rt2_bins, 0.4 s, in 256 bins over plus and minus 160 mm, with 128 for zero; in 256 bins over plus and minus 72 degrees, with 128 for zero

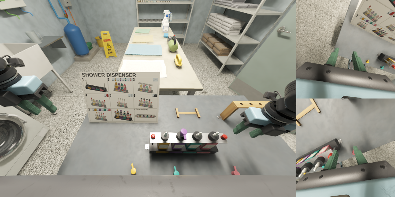R 342 -379 957, 0 0 -100, -24 -97 0, 48. L 382 358 1054, 1 -1 -100, 15 -99 1, 42. Base. Head 0 48. Camera 183 0 1333, 67 0 -74, 0 -100 0

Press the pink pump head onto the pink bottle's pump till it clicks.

0 128 128 128 128 128 128 143 128 128 128 128 128 128 157 119 128 128 128 128
